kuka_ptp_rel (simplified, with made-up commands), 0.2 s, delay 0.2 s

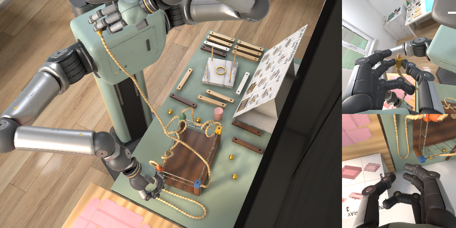R joints 117 54 -115 118 -55 2 41, 560 -187 231, 35 30 -89, -42 90 14, 15, tips 0 -16 145, 23 20 147, 0 17 147, -23 -21 97. L joints 116 22 -46 104 -51 50 156, 230 -117 700, -44 -77 -46, -42 63 -65, 10, tips 0 14 146, 23 -25 146, 0 -14 148, -23 22 97. Torso joints 720. Base. Camera 990 -337 1442, -46 25 -85, 56 83 -6

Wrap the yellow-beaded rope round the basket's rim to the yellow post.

R: PTP_REL {A1 0.02, A2 0.24, A3 -0.03, A4 0.07, A5 0.03, A6 0.02, A7 -0.16}
R: GRIP(14.8)
L: PTP_REL {A1 0.13, A2 -0.23, A3 -0.11, A4 -0.11, A5 0.01, A6 -0.12, A7 0.02}
L: GRIP(0.0)
